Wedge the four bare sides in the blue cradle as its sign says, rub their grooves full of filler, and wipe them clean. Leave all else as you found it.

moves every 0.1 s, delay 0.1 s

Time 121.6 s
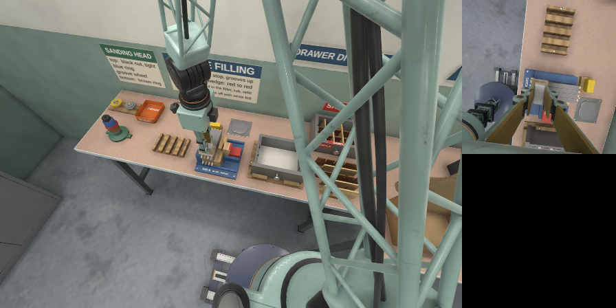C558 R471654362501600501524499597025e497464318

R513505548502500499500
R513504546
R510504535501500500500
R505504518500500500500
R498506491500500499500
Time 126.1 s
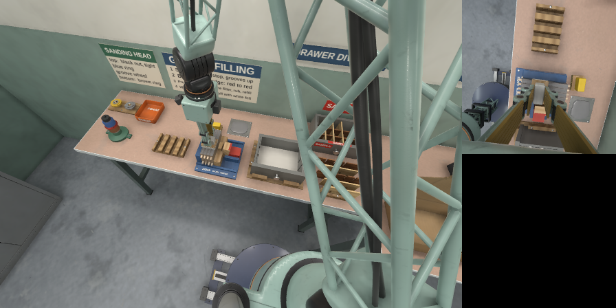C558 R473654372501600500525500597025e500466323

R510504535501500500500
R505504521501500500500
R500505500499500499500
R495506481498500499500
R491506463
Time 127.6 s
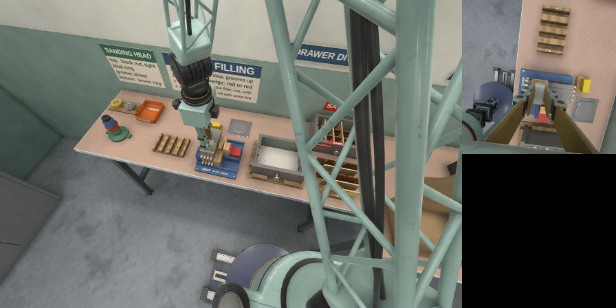C558 R472654370501600500524500597025e500466323

R513504546
R510504536501500500500
R506504520500500500500
R500505499499500499500
R495506481498500499500
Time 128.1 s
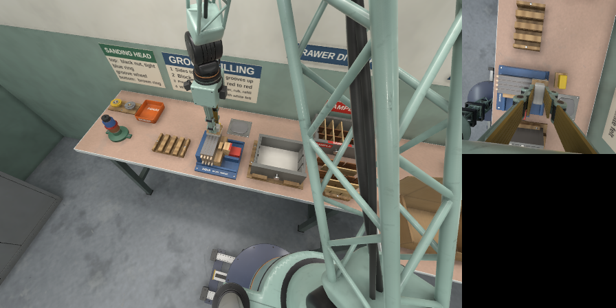C558 R477654387500600499525501597025e504470330

R491506463
R489506453
R488505451
R489504454
R492504464499499499500
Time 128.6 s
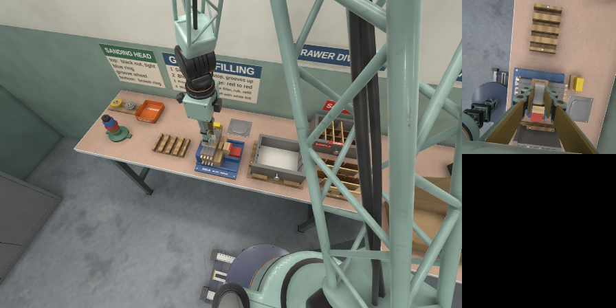C558 R472654366501600500525500597025e498464319

R495504477
R498504489499500499500
hold
hold
hold
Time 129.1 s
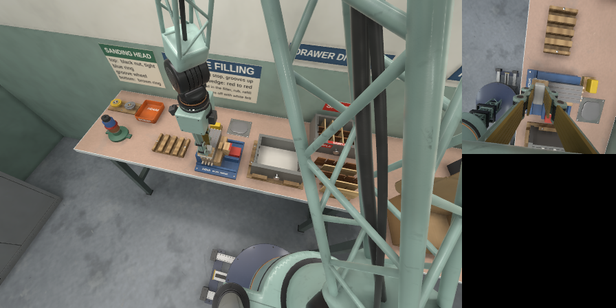C558 R470654358501600500524499597025e496463316

R504505510501500499500
R507506522502500499500
R510506537
R511506546502500499500
R512505548503500500500
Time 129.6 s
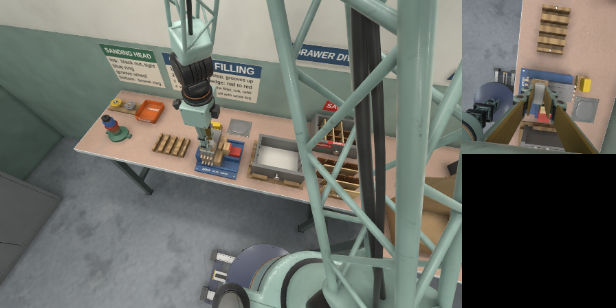C558 R473654369501600500524500597025e500466323

R512504546502500500500
R510504536501500500500
R506504520500500500500
R500505500500501500500
R495506481499500500500
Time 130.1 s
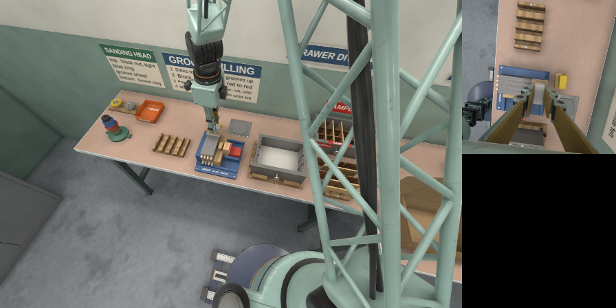C558 R477654387500600499524501597025e504470330

R491506463498500500500
R489506454
R489505451
R489504453498500499500
R492504464499500499500
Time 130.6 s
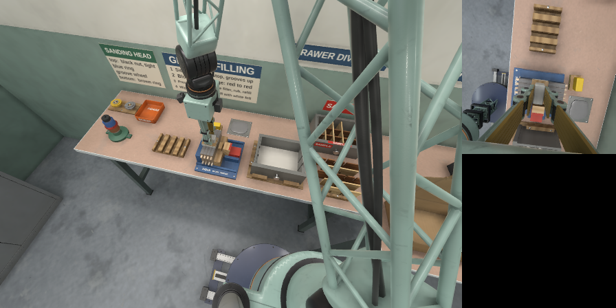C558 R472654366500600500525500597025e498464319

R495504479500499499500
R501505501500499499500
R505506518501500499500
R509506535
R511506545
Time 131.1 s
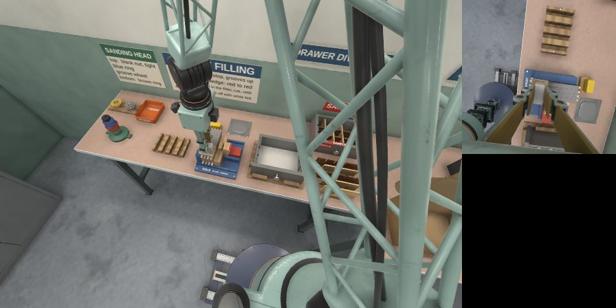C558 R471654364501600501524499597025e499465320

R513505549
R513504546502500500500
R510504536
R506504521500500500500
R500505500499500500500
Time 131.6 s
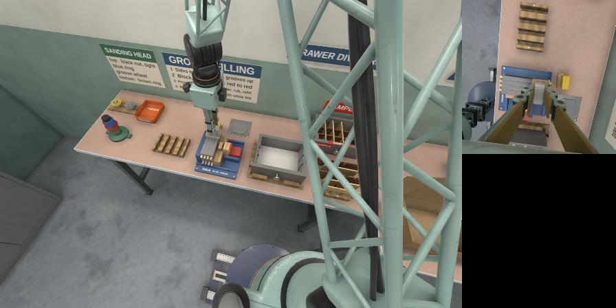C558 R477654385500600499524501597025e503469329

R495506481498500500500
R491506463
R489506453
R489505450498500499500
R489504454
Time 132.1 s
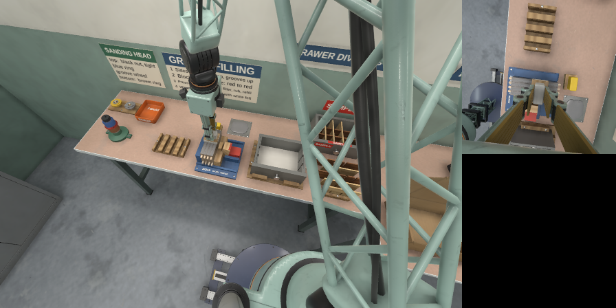C558 R473654371500600500524500597025e499465321

R492504464499500499500
R495504478
R501505501500500499500
R505506519501500498500
R509506535502500499500
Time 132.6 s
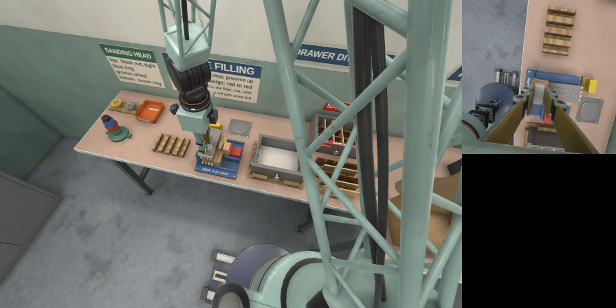C558 R470654360501600501524499597025e497463317

R512506545
R513505548
R512504546502500500500
R510504535501500500500
R506504521500500500500
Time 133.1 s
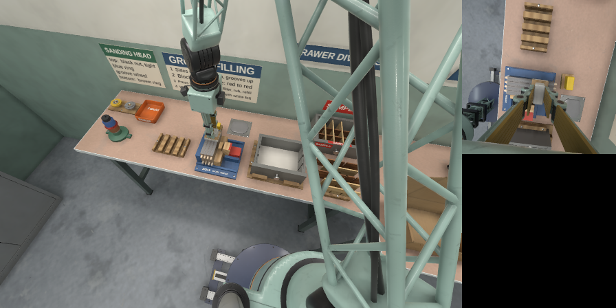C558 R476654384500600500524500597025e504469329

R500505500500500500500
R495506481499500500500
R491506463
R489506454498500499500
R488505451
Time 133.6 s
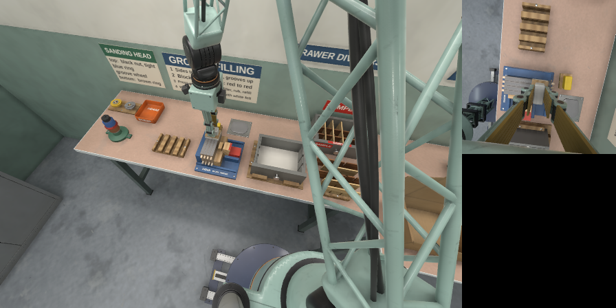C558 R475654379500600500524500597025e502468326

R489504453
R492504463499500499500
R495504478
R498504490499500500500
R500504495
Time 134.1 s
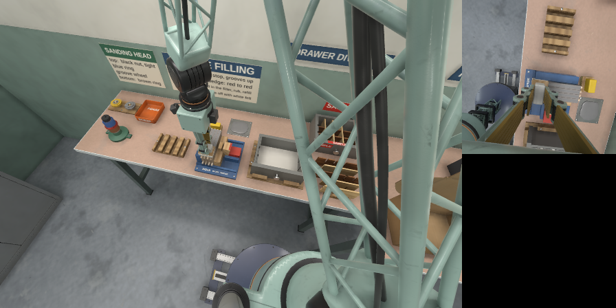C558 R470654359501600501525499597025e496463316

hold
hold
R503505510501500498500
R506506523502499497500
R509506537
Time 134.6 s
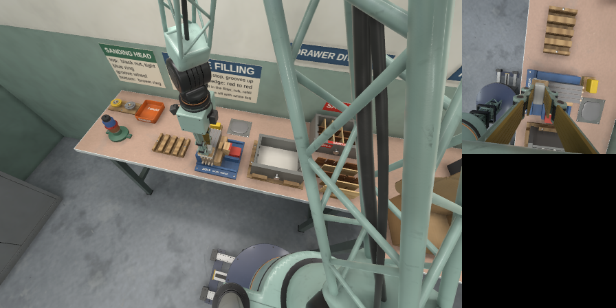C558 R471654361501600501524499597025e497464318

R512506545502501498500
R513505548502501499500
R513504546502500499500
R510504536501500499500
R505504519500500499500
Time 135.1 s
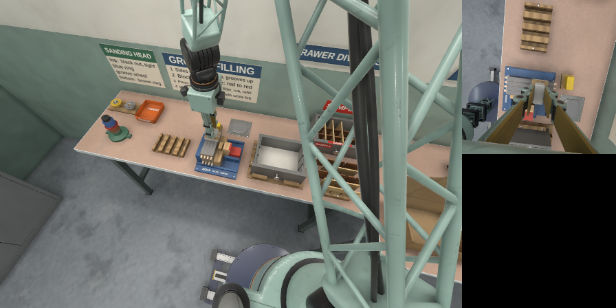C558 R476654382501600500524500597025e502468328

R498505491499500499500
R493506472499500499500
R497505487501500499500
R505504516502500499500
R507504524499500500500
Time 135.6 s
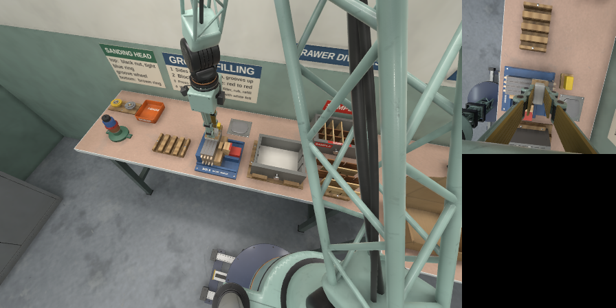C558 R476654381501600501524498597025e502468327

R503505513498500500500
R498505496499500499500
R495506480498500499500
R491507463498500499500
R489506454
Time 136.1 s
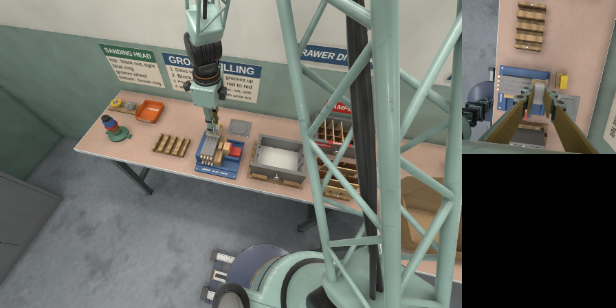C558 R476654384500600499524501597025e503469329

R488505450
R489504453
R492504464499500499500
R496504479500500499500
R501505500500500498500
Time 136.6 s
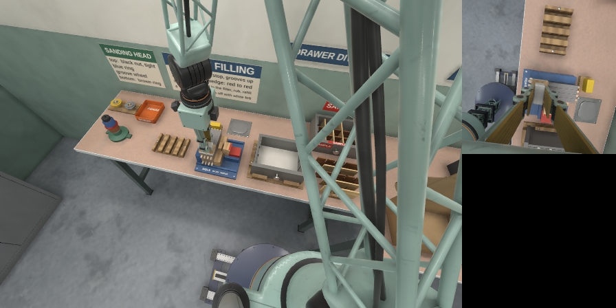C558 R470654360501600501525499597025e497463316

R505506518501500498500
R509507536
R512506546
R513505548502500499500
R513504546502500499500
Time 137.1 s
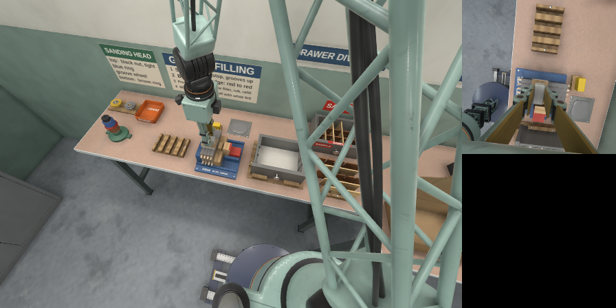C558 R473654372501600500525500597025e500466323

R510504535501500499500
R505504519500500500500
R498505491499500499500
R493506472499500499500
R497505487501500499500
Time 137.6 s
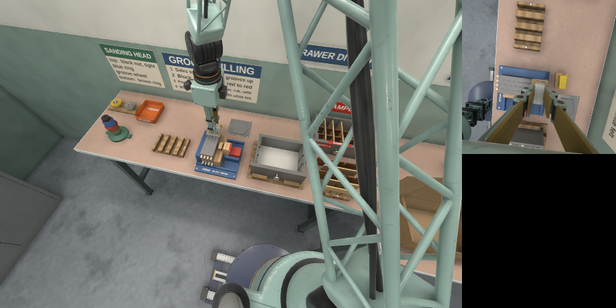C558 R476654383500600499525501597025e502468327

R505504516502500499500
R507504524
R504505513499500500500
R498505495499500500500
R494506480498500499500
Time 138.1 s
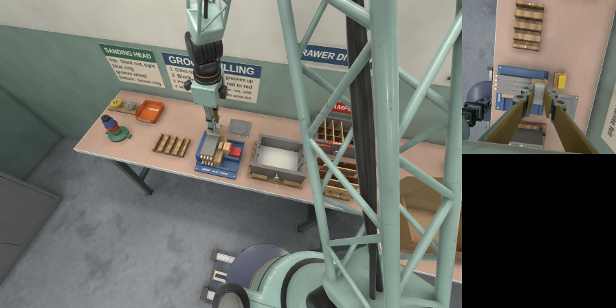C558 R477654387500600499524501597025e504470330

R491506463
R489506454
R489505450
R489504453
R492504463499500499500
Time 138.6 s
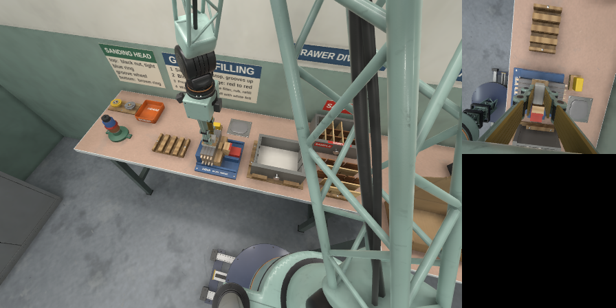C558 R472654369501600500525500597025e499465321

R495504477
R498504489499500499500
hold
hold
hold
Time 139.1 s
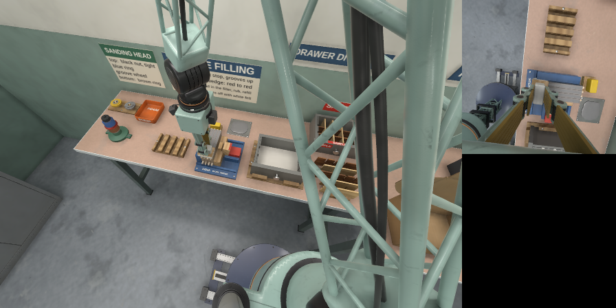C558 R470654358501600500525499597025e496463316

R503505509501499499500
R506506522502499498500
R509506537
R512506546502501498500
R513505548502501499500
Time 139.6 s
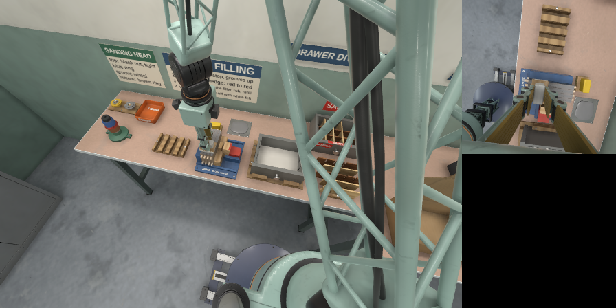C558 R472654367501600500524500597025e498465320

R513504546
R510504536501500499500
R506504520500500500500
R500505499499500500500
R495506480498500499500
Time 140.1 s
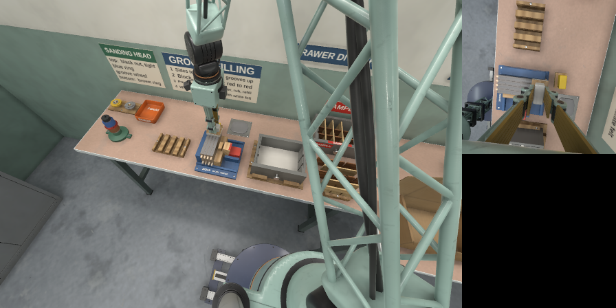C558 R477654387500600499525501597025e504470330

R491506463
R489506454
R488505451
R489504453
R492504463499499499500
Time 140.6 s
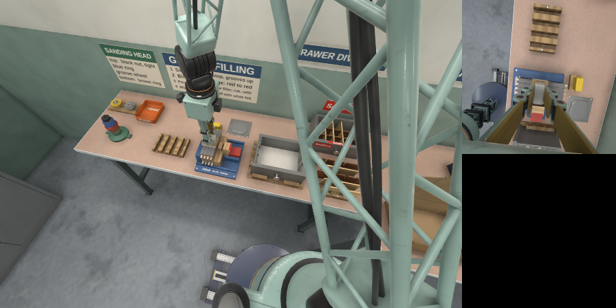C558 R472654369501600500525500597025e499465321

R496504479500500499500
R501505501500500498500
R505506519501500498500
R509507536
R512506545
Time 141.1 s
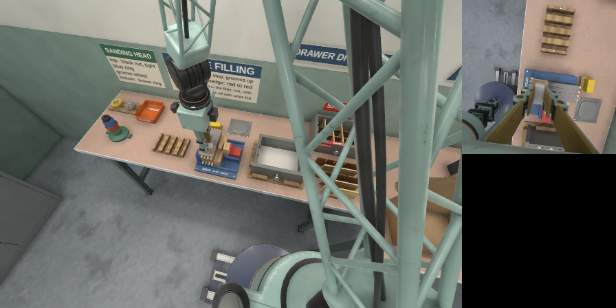C558 R471654363502600501524499597025e497464318

R513505548502500499500
R513504545502500499500
R510504535501500500500
R506504521500500500500
R500505500499500499500
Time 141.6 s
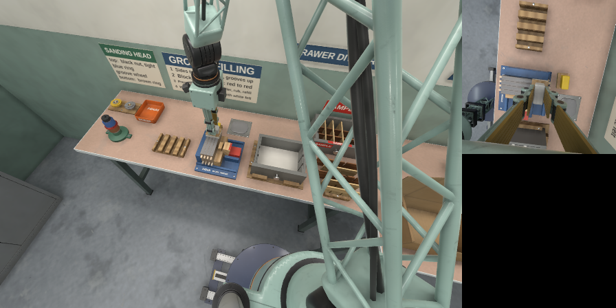C558 R477654386500600499524501597025e504470330

R495506481498500499500
R491506463
R489506453
R488505450
R489504453498500499500
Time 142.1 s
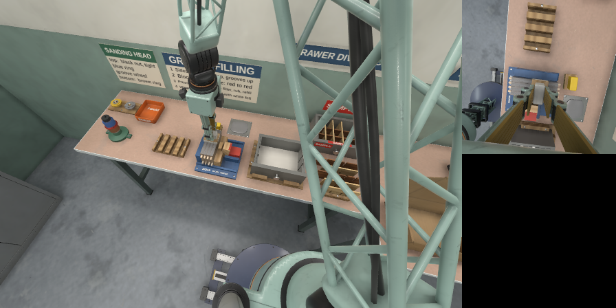C558 R473654371501600500525500597025e499465322

R492504464
R496504479500500499500
R501505500501500499500
R505506518501499498500
R509507536
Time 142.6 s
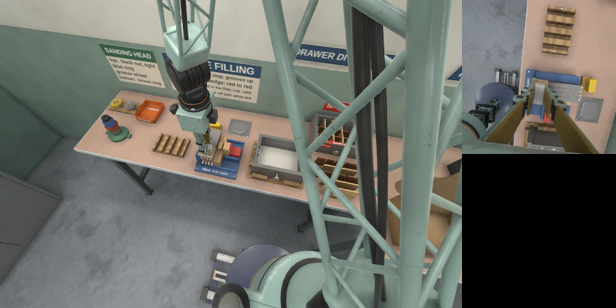C558 R471654361501600501524499597025e497464318

R511506545
R513505548502501499500
R513504547
R510504535501500500500
R505504520500500500500
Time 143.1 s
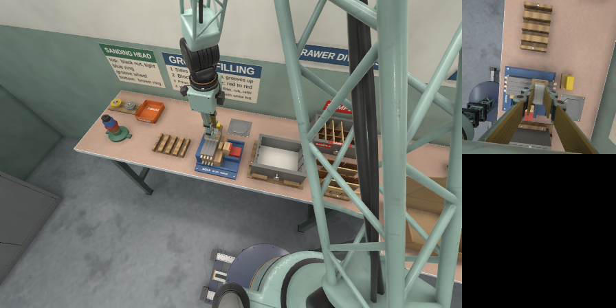C558 R476654384501600499524501597025e503470330

R500505501500500499500
R495506481499500499500
R491506463498500499500
R489506454
R489505451
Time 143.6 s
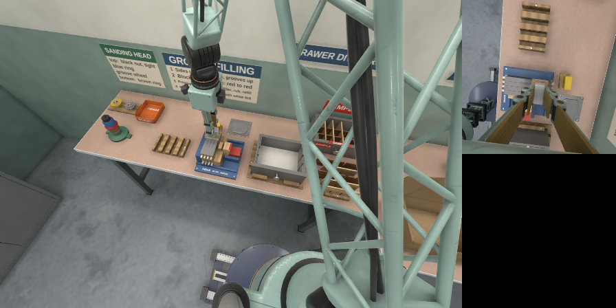C558 R474654377501600499525500597025e500467324

R490504453498500499500
R492504464499499499500
R495504477499499499500
R498504489499500499500
hold
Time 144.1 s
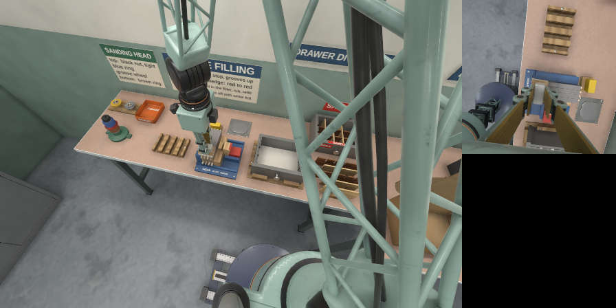C558 R470654359501600501524499597025e496463316

hold
hold
R503505509501500499500
R506506522502500499500
R510506537502500499500
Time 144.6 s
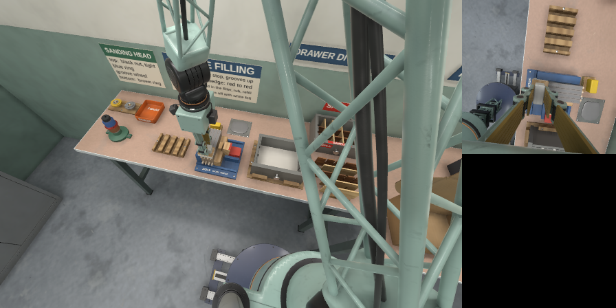C558 R470654360501600500524499597025e497463317

R512506546
R513505548502500500500
R512504546
R509504536502500500500
R506504521501501500500
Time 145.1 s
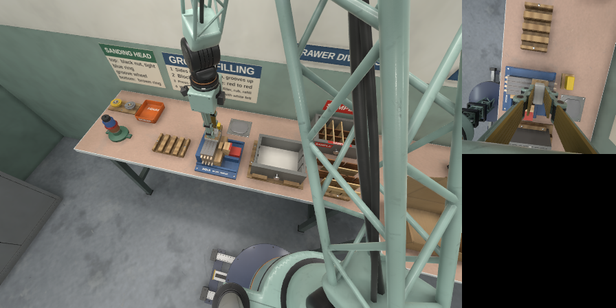C558 R476654384500600499524500597025e503469329

R501505500499500500500
R495506481498500500500
R491506463
R489506453
R488505451
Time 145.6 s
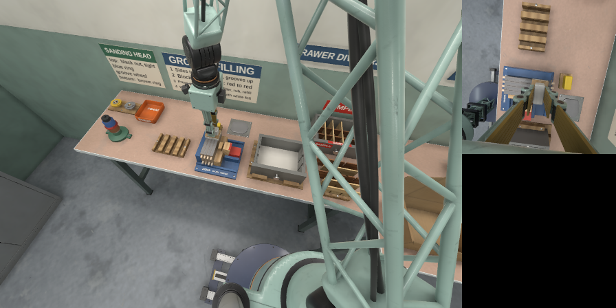C558 R475654376500600500525500597025e501466324

R489504453
R492504464499500499500
R496504479500500499500
R500505500500500499500
R505506518501499499500
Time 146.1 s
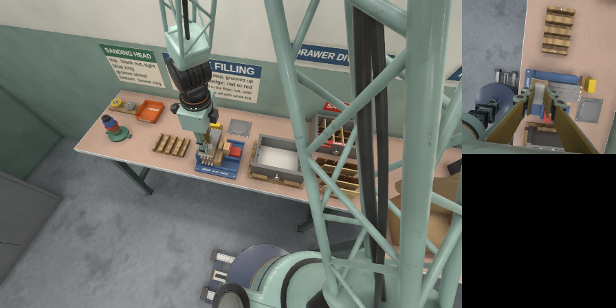C558 R470654359501600501525499597025e497463316

R509506536
R512506546
R513505548
R512504545502501500500
R509504536502501500500
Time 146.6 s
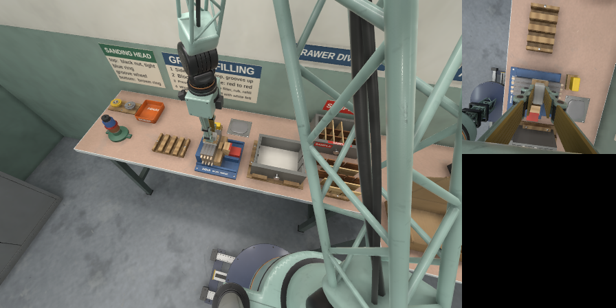C558 R475654380500600500524500597025e503468328

R506504521500500500500
R500505500500500500500
R495506481498500500500
R491506462
R489506453
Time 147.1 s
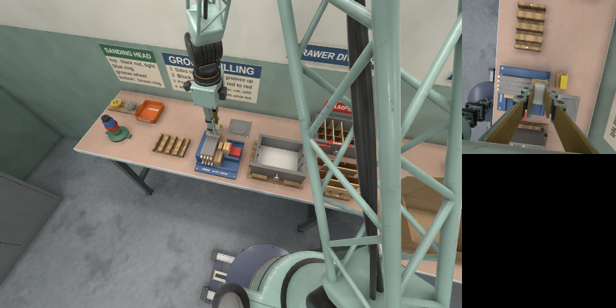C558 R476654382500600499525501597025e502468327

R489505450
R489504454498500499500
R492504465499500499500
R495504479500500499500
R501505500500500499500
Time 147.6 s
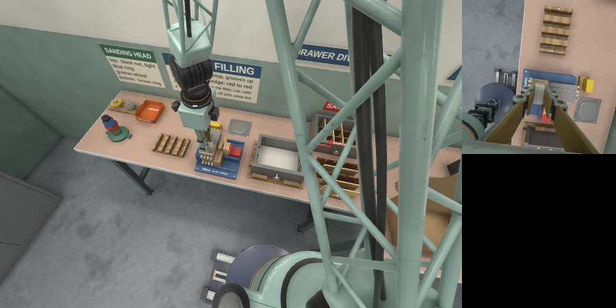C558 R470654361501600501525499597025e497463317

R505506518501500499500
R509506535
R512506545
R513505548
R513504546502500500500
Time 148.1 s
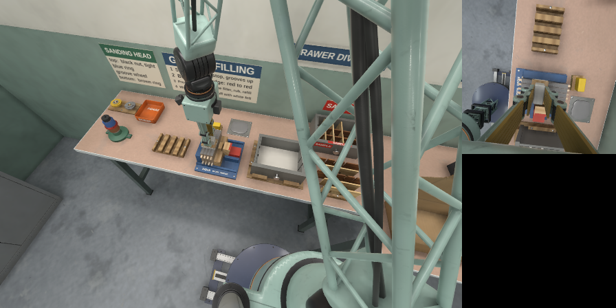C558 R474654374500600500525500597025e501467325

R509504536502500500500
R506504521500500500500
R500505501500500500500
R495506481498500500500
R491506463
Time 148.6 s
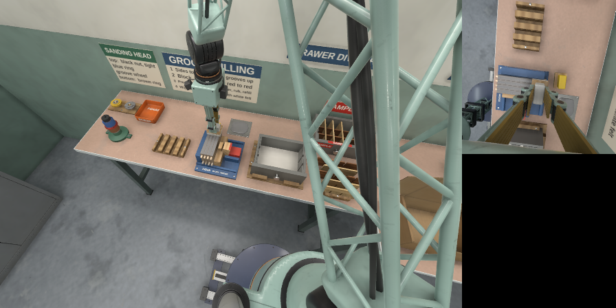C558 R477654385500600499525501597025e503469329

R489506454
R489505450
R489504453498500499500
R492504464499500499500
R495504477
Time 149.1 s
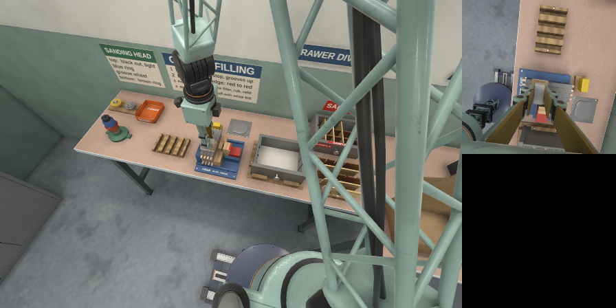C558 R471654362500600500525500597025e497463317

R498504490499499500500
hold
R500504497499500499500
hold
hold
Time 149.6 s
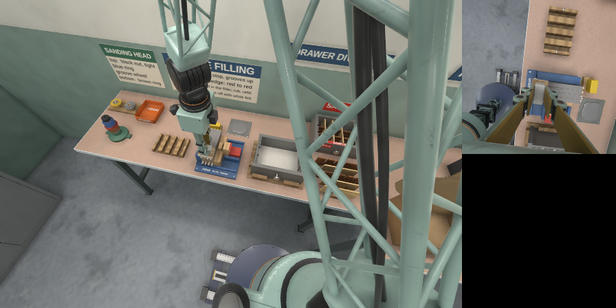C558 R470654358500600500525500597025e496463316

R503505510501500498500
R506506522501500497500
R509507537501500498500
R512506546
R513505548502500499500
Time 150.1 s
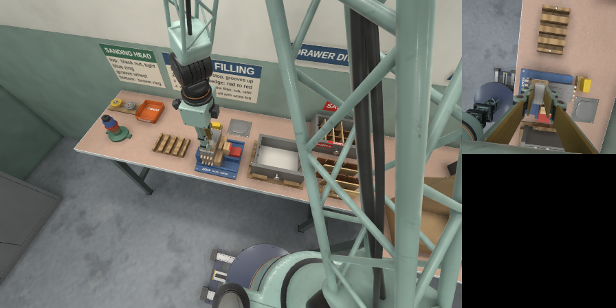C558 R472654367501600500524500597025e498465320

R513504546
R510504536501501499500
R506504521500501500500
R500505499499500499500
R495506480498500499500
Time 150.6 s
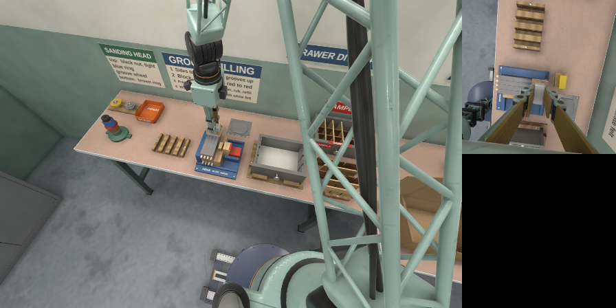C558 R477654387500600499525501597025e504470330

R491507464
R489506454
R488505451
R489504453498500499500
R492504463499499499500
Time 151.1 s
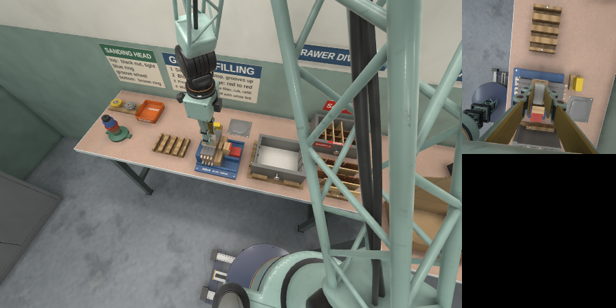C558 R472654369501600500525500597025e499465322

R496504479499499499500
R501506501500500498500
R505506518501500498500
R509507535
R512506545
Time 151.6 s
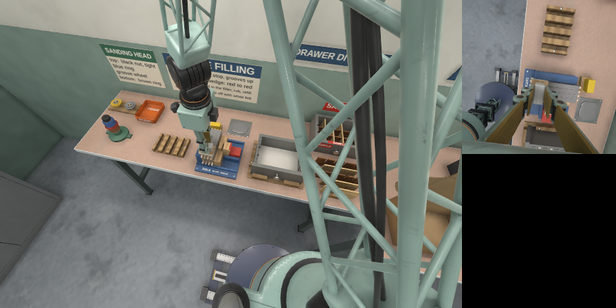C558 R471654363501600500524499597025e497464318

R513505548502500499500
R513504546
R510504535501500499500
R505504520500500500500
R500505500499501500500
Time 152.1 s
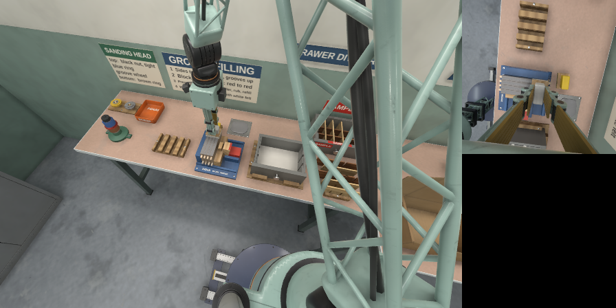C558 R477654386501600499524501597025e504470330

R495506481498500499500
R491507463
R489506453
R489505451
R489504453
